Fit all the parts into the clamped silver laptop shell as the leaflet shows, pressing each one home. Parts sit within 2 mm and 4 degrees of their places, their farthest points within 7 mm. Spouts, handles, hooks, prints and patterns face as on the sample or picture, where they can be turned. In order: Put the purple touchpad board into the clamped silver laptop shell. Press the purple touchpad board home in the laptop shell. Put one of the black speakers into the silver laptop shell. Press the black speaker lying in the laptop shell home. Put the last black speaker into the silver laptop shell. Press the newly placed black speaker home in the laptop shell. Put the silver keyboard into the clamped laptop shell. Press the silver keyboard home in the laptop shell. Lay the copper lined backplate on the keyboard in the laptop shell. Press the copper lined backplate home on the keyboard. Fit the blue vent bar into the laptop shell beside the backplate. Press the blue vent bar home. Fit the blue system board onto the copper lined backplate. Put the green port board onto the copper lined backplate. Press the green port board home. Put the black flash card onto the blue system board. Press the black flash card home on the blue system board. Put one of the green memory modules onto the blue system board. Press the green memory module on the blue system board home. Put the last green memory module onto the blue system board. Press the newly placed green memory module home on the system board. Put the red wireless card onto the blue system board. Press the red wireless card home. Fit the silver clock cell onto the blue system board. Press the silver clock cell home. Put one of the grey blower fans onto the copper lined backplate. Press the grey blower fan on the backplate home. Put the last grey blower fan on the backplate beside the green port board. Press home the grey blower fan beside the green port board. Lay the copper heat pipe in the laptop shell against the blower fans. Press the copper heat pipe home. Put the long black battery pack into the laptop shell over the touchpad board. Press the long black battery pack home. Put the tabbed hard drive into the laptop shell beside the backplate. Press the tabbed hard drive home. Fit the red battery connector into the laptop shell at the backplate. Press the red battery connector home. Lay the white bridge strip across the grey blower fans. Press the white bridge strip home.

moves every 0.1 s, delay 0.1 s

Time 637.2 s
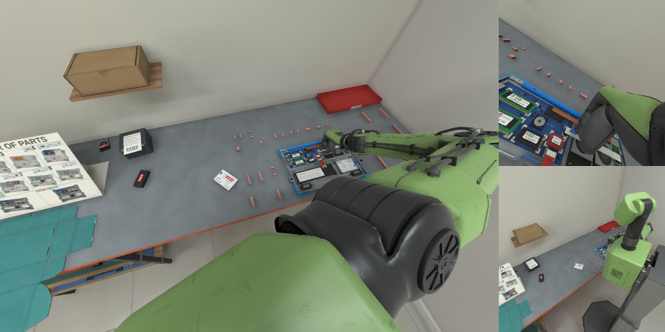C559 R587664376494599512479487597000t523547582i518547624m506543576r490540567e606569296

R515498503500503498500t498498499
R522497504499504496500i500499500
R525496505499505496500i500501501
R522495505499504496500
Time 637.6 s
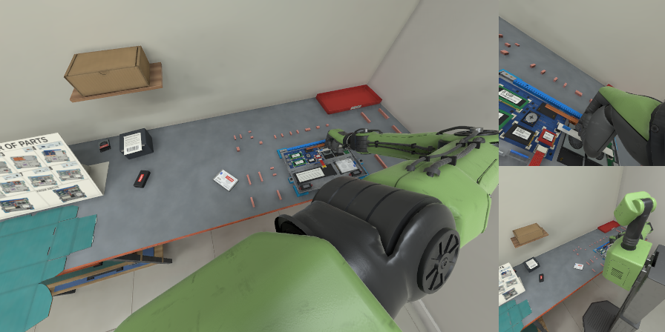C559 R594664378498599511483489598000t521544580i518546624m506543575r490540566e606567298

R516496504500503497500
R508497501
R503499500
hold
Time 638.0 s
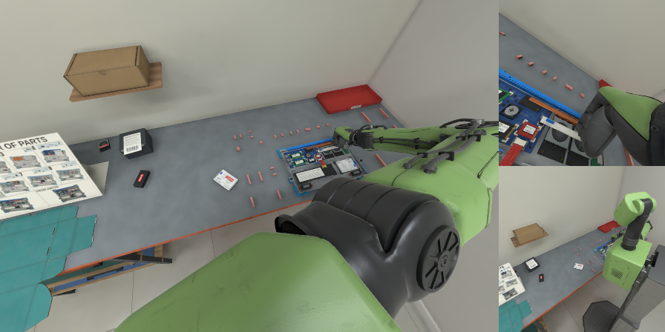C559 R600663379501599511486489598000t521544580i518546624m506543575r490540566e606566299

hold
R500501500
R500507499e500506501
R500515499e500514501
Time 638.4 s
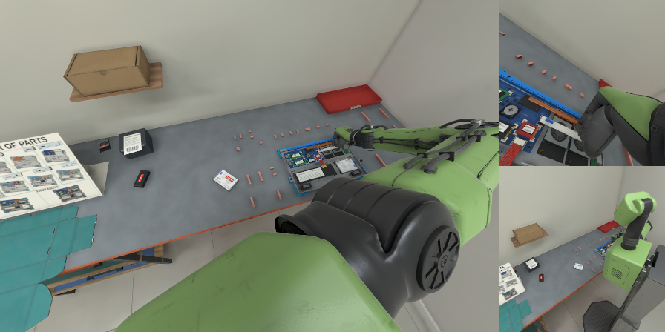C559 R600663379501599511486489598000t521544580i518546624m506543575r490540566e606567298

R499521500e500520501
R499520501e500520502
R500514501e500514502
Ri499502501
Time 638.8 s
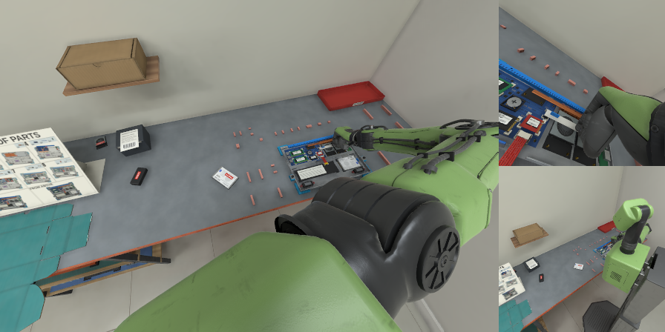C559 R600661380502599512486489598000t521544580i518543623m506543575r490540566e606565300

hold
Ri499504501
Ri499506502
hold
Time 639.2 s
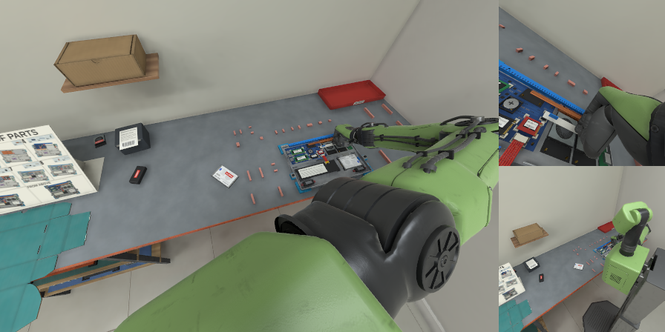C559 R600660381502599512486489598000t521544580i518541622m506543575r490540566e606565301

R500508495i498508503
R500504495i498508503e501498496
R500496495i498508503e501491496
R501485496i498508503e501482497
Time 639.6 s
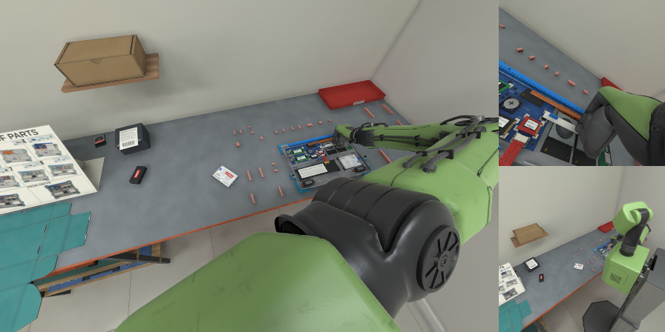C559 R600661380501599511486489598000t521544580i518544623m506543575r490540566e606564300

R500474499i499505502e499473502
R499468498500500500500i500499500e498468506
R499469498i501497499e498469505
R500472498e499473503
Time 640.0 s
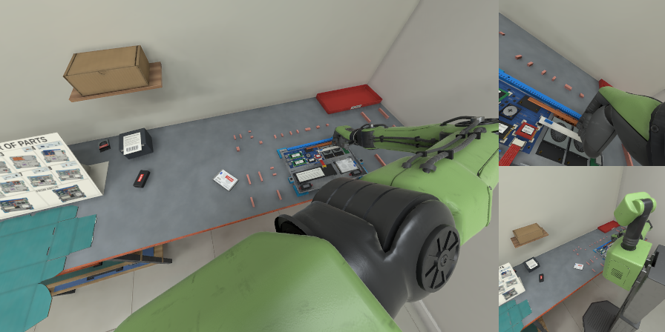C559 R600662379501599510486490599000t521544580i517551625m506543575r490540566e605564300

R500475498e500477500
R500474497e500476500
R500474497i500499500e500476500
R500477497e501480497
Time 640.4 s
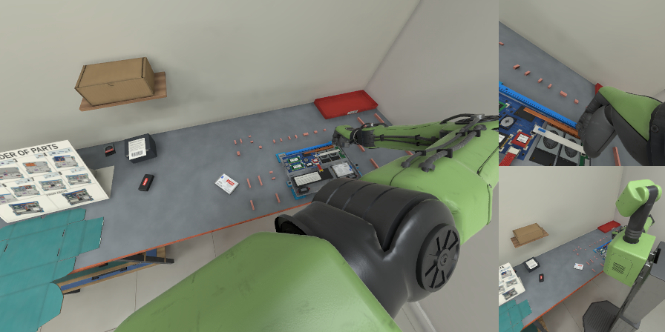C559 R600661379501600509486491599000t521544580i518548625m506543575r490540566e605562300

R499484498e502487494
hold
hold
hold
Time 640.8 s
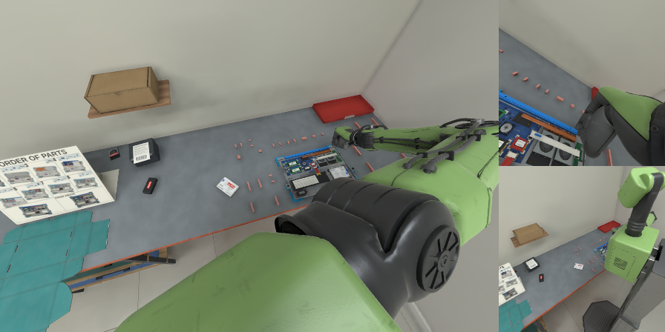C559 R600662379501599511486490598000t521544580i518548624m506543575r490540566e606566299

hold
hold
Ri500501501
Rt500500510i499511503m500500505r500500501
Rt498490531i499530504m499504522r500498515
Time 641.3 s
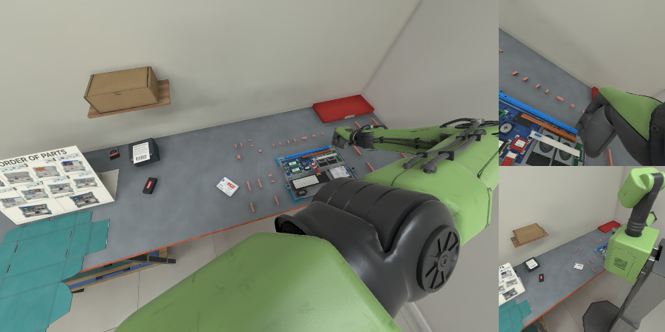C559 R600662379501599511486490598000t521544580i518548625m506543575r490540566e606565299

Rt495464543i501543503m498526543r499510540
Rt495446532i504547497m498550543r497550553
Rt497458514i502532496m499558527r498566538
Rt499475500i503518496m500534508r499555514
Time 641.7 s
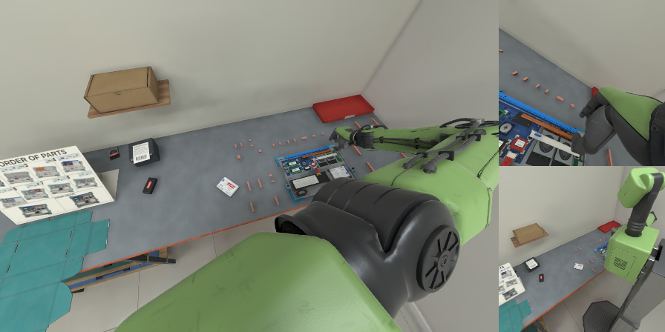C559 R600662379501599511486490598048t517514624i518588628m504566617r489550608e606565299

Rt499490498m500518500r500523500
Rr500509499
Rm500505500
hold
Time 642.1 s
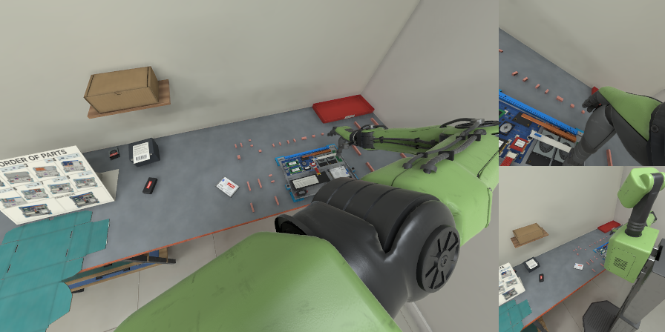C559 R600662379501599511486490598096t515488623i521605624m504605625r488605622e606565299

hold
hold
hold
hold
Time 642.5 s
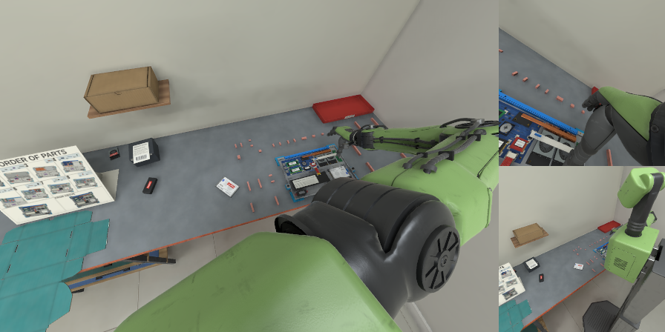C559 R600662379501599511486490598096t515488623i521605624m504606625r488607622e606565299

hold
hold
hold
hold
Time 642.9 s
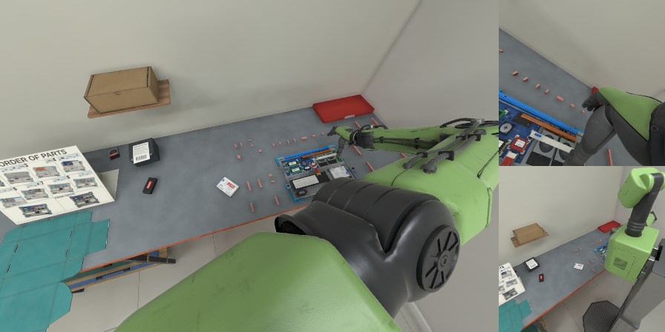C559 R600662379501599511486490598096t515488623i521605624m504606625r488607622e606565299

done
